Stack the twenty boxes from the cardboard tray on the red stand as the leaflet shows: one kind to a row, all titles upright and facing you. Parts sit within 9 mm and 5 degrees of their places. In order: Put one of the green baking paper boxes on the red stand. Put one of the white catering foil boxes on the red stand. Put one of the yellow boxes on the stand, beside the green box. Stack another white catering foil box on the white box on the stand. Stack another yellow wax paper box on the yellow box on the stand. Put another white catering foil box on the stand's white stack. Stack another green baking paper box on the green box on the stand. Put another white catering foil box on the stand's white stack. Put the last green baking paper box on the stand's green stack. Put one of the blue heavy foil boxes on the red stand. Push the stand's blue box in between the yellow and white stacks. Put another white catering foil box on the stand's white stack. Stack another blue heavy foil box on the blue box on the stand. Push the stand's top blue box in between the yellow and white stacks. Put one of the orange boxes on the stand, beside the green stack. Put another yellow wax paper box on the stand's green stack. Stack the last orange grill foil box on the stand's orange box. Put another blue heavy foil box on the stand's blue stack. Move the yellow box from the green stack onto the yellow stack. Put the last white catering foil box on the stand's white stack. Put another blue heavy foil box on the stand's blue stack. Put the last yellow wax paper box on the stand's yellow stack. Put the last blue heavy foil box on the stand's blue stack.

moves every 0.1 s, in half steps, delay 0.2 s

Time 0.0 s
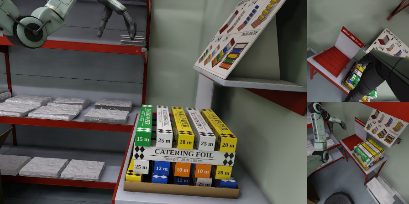C514 R460489491500600500600500506115t519487648i527625649m505626650r484626645e396494437

hold
Rm500498500
Ri497500500m500477498r500488501
Ri495500500m501448482r500451492
Ri493500499m502435455r502430465
Rm502453450r503440438
Rm502480464r504472445
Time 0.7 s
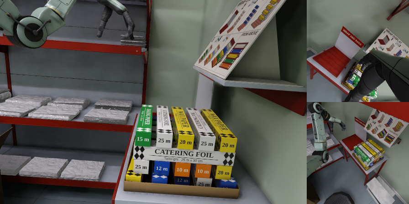C514 R460489491500600500600500506092t519487648i522623649m506573631r483576636e396494437

hold
Rm500498492r500500491
Ri500501500m500500494r500500497
R517500486t500503501i500497500m500500496
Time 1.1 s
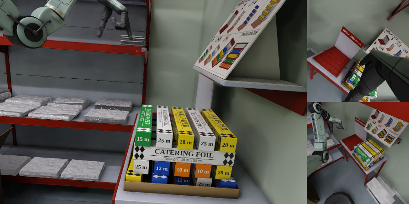C514 R460489491500600500600500506080t520487647i520621650m508553594r487548581e396494437

R542502463t500507501i500494500
R565506436502500499500t500510501i500491500
R581512417502500496500t500511500i500490500
R584518408505502494500t500510500i500490500
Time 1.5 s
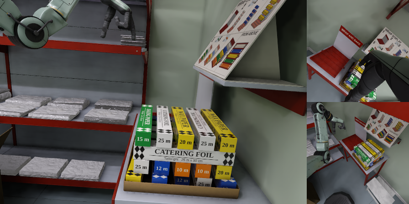C514 R468490483500600500600500506070t520494649i520614650m508553590r487548580e401495432

R576524404506504491500t500510500i500489500
R566530399505504489500t500511500i500489500
R558536395505504487500t500511500i500490500
R546540389504506485500t500511500i500495500
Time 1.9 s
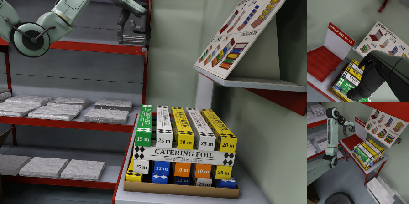C514 R486495463506600504600494504050t520507649i520600650m508553590r487548580e406502417

R533544385504508485500t500499500i500499500
R521546384504508485500t500507500i500491499m500500498r500500499
R508546384503508483500t499500500i500498500m500500499r499500500
R495544383501508484500t500504500
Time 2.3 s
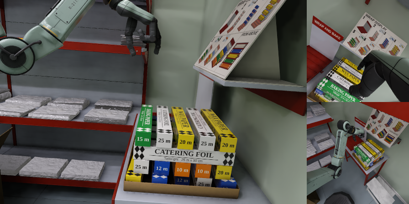C514 R494504438517598507599483499040t520514649i520594650m508553590r487548579e402514400

R485544383501508487500t500502500m500500501r500500501
R476544384500508490500
R469542384497508492500
R461540387495508493500
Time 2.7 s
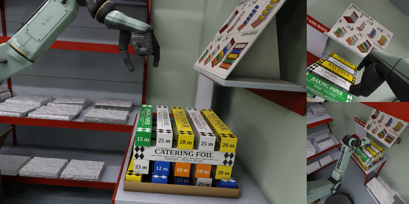C514 R493513415527596507596474494036t520518649i520593650m508553589r486548580e391523388

R454538391497508495500
R448534392498508497500
R443532393496508498500
R439530394494508502500
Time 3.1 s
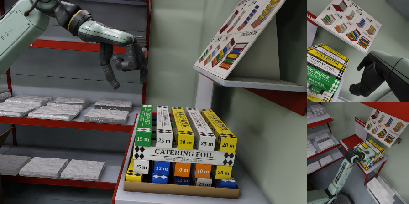C514 R484521390532595504594469489035t520519649i520593650m508553589r487548580e374531376

R434528397494508502500
R431528400495508503500
R427526402495508506500
R427522405495508506500
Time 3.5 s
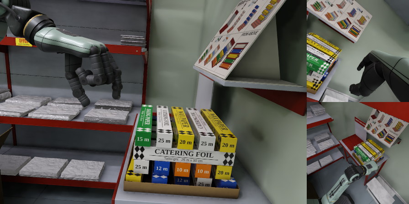C514 R468528363531595499594469484035t520519649i520593650m508553589r487548580e352534371

R429522411496506508500
R430520415497506510500
R429518421497506510500
R429518425497506510500
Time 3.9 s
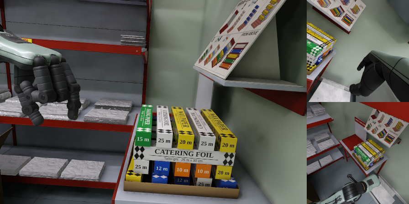C514 R452533343527596495594473481035t520519649i520593650m508553589r487548580e341534374

R429516428499506508500
R430514430499506508500
R430516432500506510500
R429516435500504510500
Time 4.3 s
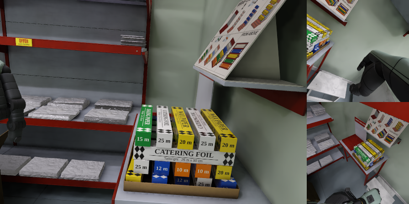C514 R436536327522597494595478477035t520519649i520593650m508553589r487548580e338533380

R430514437500504510500
R427514439501504509500
R424514441501504509500
R423516444503504510500
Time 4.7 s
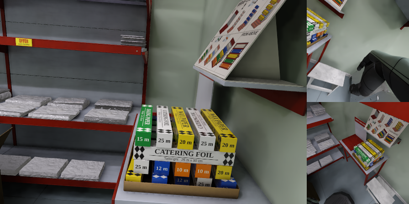C514 R422539315517598494595482474035t520519649i520593650m508553589r487548580e341533382

R418518448504506509500
R415518450503506508500
R419520462502504506500
R428520475
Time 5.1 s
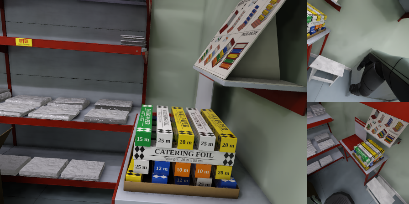C514 R401543302512599496594487470035t520519649i520593650m508553590r487548580e346534380

R455514488502502503500
R484506494
hold
R502500499500500503500
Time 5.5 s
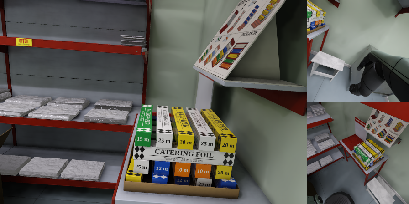C514 R391546298511599497594488468035t520519649i520593650m508553590r487548580e348534380

hold
R500492500e500492500
R500478500e500478500
R500464500e500464500
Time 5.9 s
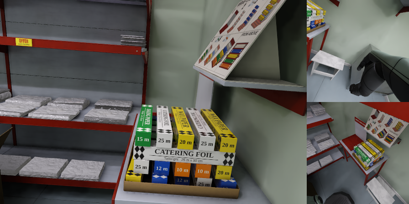C514 R391546298510599497594489468035t520519649i520593650m508553590r487548580e348534380

R500452500e500458497
R500448500e501458494
R500454500e500460497
R500462500e500460500
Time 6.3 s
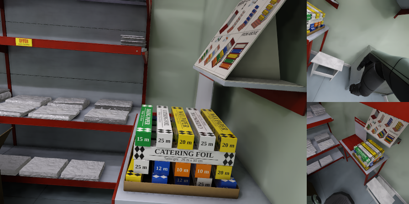C514 R391535298510599497594489468035t520519649i520593650m508553590r487548580e348524379

R500472500e500460507
Re500474507
hold
hold
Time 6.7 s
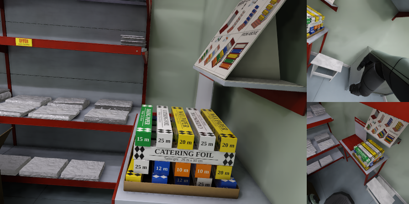C514 R391529298510599497594489468035t520519649i520593650m508553589r487548580e348517380

hold
R500498500
hold
B501500504
B503500511
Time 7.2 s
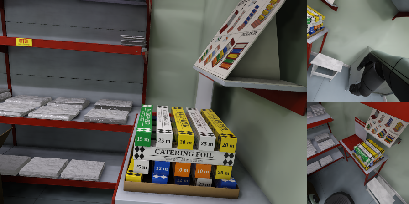C514 R391529298510599497594489468035t520519649i520593650m508553589r487548580e348517380

B505500519
B506500527
B508500534
R501498502 B509500540
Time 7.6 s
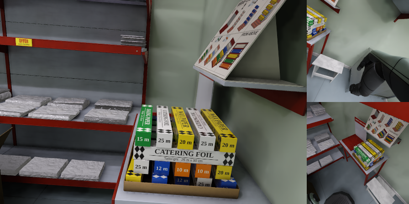C514 R397529302510599497596489473035t520519649i520593650m508553589r487548580e349517381

B511500546
R501500502 B512501552
B514501556
B515501559
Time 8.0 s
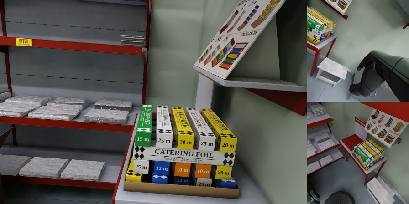C514 R410529313511599499599489487035t520519649i520593650m508553589r487548580e352517385

B515501562
B515501565
B516501566
B516501566
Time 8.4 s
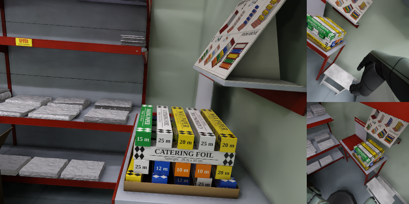C514 R426529330511599501599489506035t520519649i520593650m508553590r487548580e355517390

B516501566
B516501564
B515501561
B514501558
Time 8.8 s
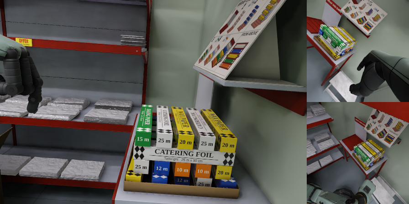C514 R439529352510599503596489526035t520519649i520593650m508553589r487548580e358517396

B513501554
B511501549
B510501543
B509501537
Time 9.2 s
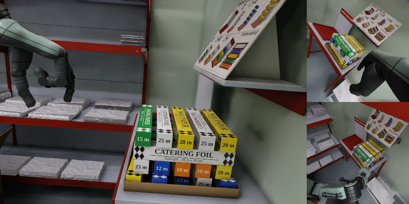C514 R446529369510599504591489540035t520519649i520593650m508553590r487548580e359517400

B508501530
B506501523
B503500515
R500500497 B501500508
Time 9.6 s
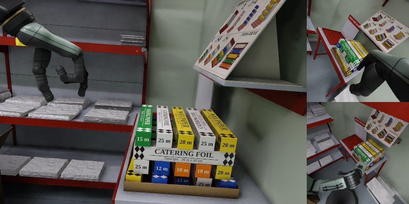C514 R449529382509599505586489549035t520519649i520593650m508553590r487548580e359517404

B503500502
B510500500
R501500502 B519500498
B528500497
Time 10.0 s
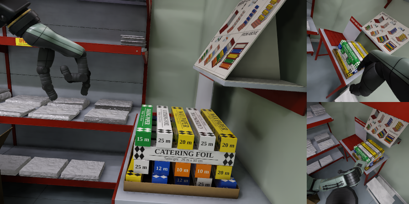C514 R449529385509599506585489551035t520519649i520593650m508553589r487548580e359517405

B536500496
B543500496
B549500496
B554500496
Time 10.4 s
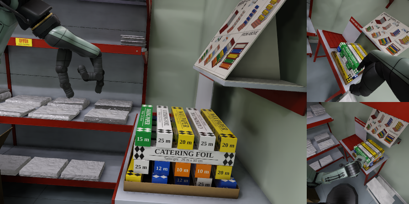C514 R458529396509599506585489551035t520519649i520593650m508553589r487548580e366517414

B558500496
B559500496
B560500496
B559500497
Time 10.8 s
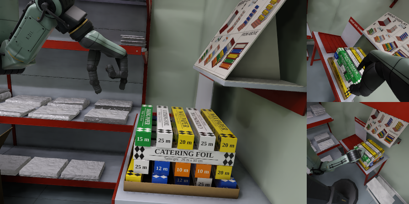C514 R474529417509599505586489550035t520519649i520593650m508553589r487548580e385517438

B556500497
B551500497
B546500497
B540500498
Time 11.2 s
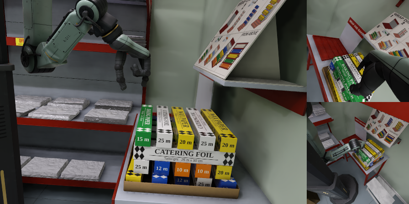C514 R490529436509599505586490549035t520519649i520593650m508553589r487548580e400517457

B532500498
B523500499
B514500499
hold
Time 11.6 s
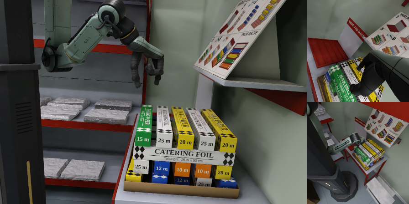C514 R499529447509599505587490549035t520519649i520593650m508553590r487548580e409517469

hold
hold
hold
hold
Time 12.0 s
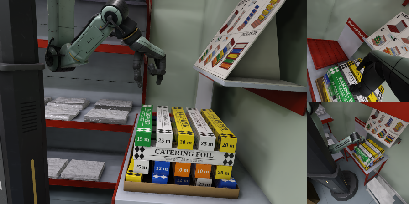C514 R499529447509599505587489548035t520519649i520593650m508553589r487548580e410517470

hold
hold
hold
R497510492502510503500
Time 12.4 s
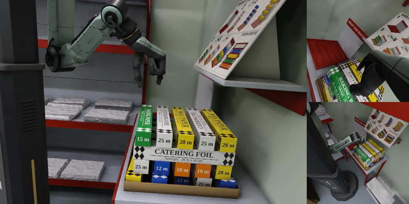C514 R500529447509599505587489549035t520519649i520593650m508553589r487548580e410517470

R497524485507522507500t500505500i500496500m500500499r500500499
R497548475510532510500t500501500i500499500m500500501r500500499
R494568465511540512500t500504500i500497500m500500499
R494574460514544512500t500499500i500501500m500500501r500500501
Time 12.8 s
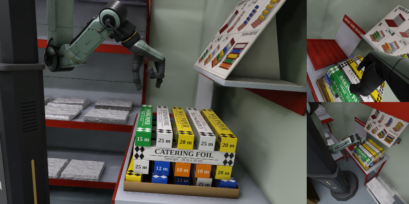C514 R499535444505599509593492535031t520521649i520591650m508553589r487549579e408517472

R493570463515544511500r500500501
R496552471511536509500
R499532481507526507500
R500516490502514503500
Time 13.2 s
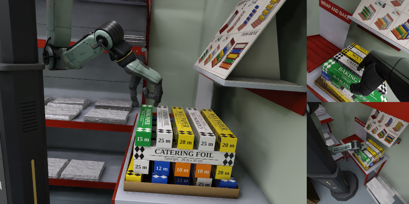C514 R497548437501598519600498507032t520521649i520592650m508552590r487548580e405516475

hold
hold
hold
R500516500
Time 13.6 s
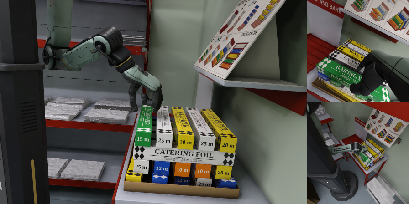C514 R497552436500598521600500498033t520520649i520592650m508553590r487548580e405516476

R497530500
R493528500
R488518501
R486514500i499500500
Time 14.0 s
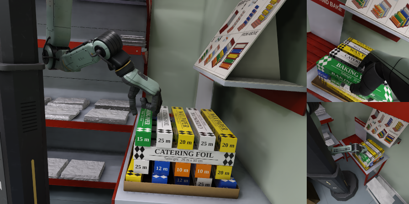C514 R497556436501598521600500498033t520520649i520592650m508553590r487548580e404516477

R486514500
R490508500
Ri500498500
Ri500497500
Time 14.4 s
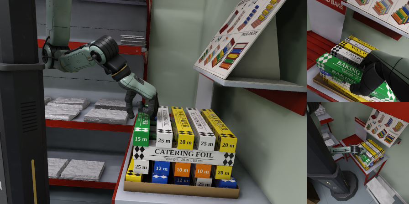C514 R494559436501598521600500498034t520520649i519594650m508553590r487548580e402515479

hold
Rt500502500i500499500
R506500501t500505500
R510500500
Rt499505500
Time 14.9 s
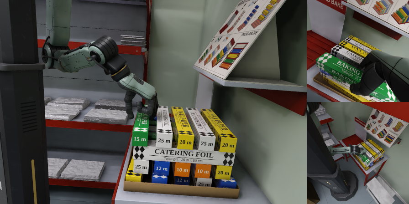C514 R495559436501598520600500498032t520522649i519593650m508553590r487548580e402515479

Rt499504500
Rt500500499i500498500
Rt500504499i501494499m500500498r500500499
Rt501510498i502488498m500499496r500500496
Rt501516497i502484497
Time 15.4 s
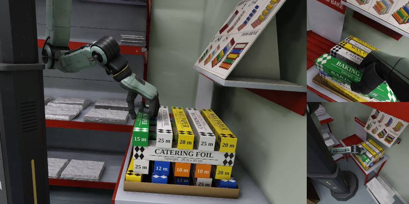C514 R495559436500598520600500498028t519526649i519593650m508553590r487548580e403515478

Rm500500496r500500496
R501496502t501516497i501485498m500500496r500500497
R502480506m500500496r500500497
R502462513m500500496r500500497
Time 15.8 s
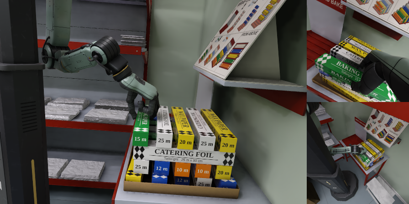C514 R495559436501598521600500498022t519528648i520588649m508552585r487549575e403515478

R506450540m500500496r500501497
R510444569501500502500
R514446581m500500497r500501497
R517452582500500503500
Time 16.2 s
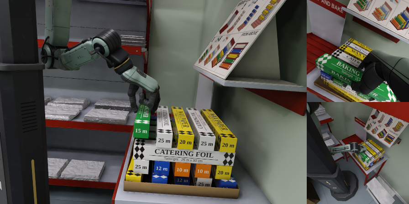C514 R497550442500598520600500498022t519528648i519588650m508552580r487549572e399515477

R519458578501498504500m500501498r500501497
R521464574501498504500
R522470573501500504500m500502498r500502498
R522476573501500504500
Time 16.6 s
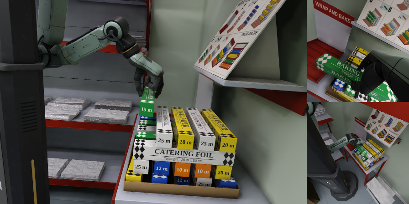C514 R499541458498598519600503498022t519528648i519588650m508552577r487550569e396515473

R522480573499500506500
R522486573499500506500
R523492577497500507500
R524496579497500507500
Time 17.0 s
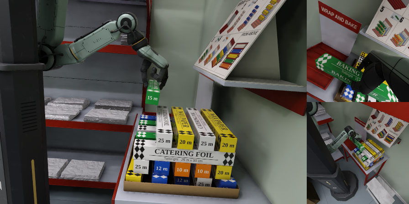C514 R504536474494598518600507498023t519528648i519588650m508554576r487552567e400516466

R527504586497498507500
R530516594496498505500
R529528599497500502500
R524542603499500498500
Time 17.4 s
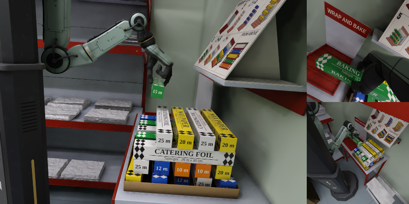C514 R509536491488598515599512498023t519528648i519588650m508554576r487552567e412517463

R519558599501500494500
R512574590506500491500
R507586579508498487500
R502596568510500486500
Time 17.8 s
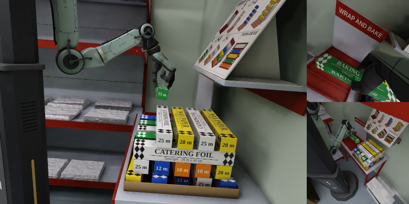C514 R515545514489599513599512497023t519529648i519588650m508554576r487552567e420517466

R500604559511500487500
R502610550509500489500
R505604541
R507584530504500495500
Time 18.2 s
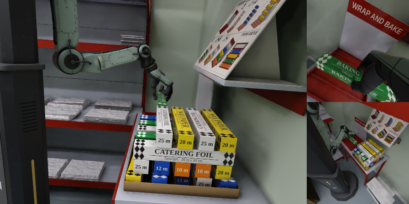C514 R516566530497598518600504498023t519529648i519588650m508554575r487552567e419517465

R506556518
R503526505
hold
hold
